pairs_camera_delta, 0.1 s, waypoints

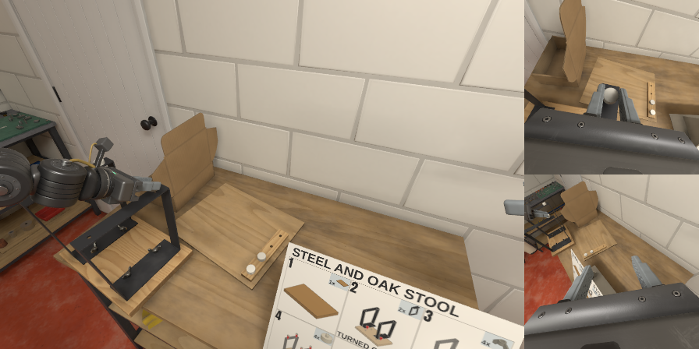R 391 33 376, -47 5 88, 82 -35 45, 70. L -290 24 664, 43 4 90, 85 32 -42, 25. Base. Camera 724, 0 -80 -60

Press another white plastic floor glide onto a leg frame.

R: position x=+0 y=+0 z=+0 rotation rx=-0.1 ry=+0.1 rz=-0.5 | L: position x=+0 y=+7 z=+5 grip=-25 | base forward=+0 left=+0 turn_left=+0.0
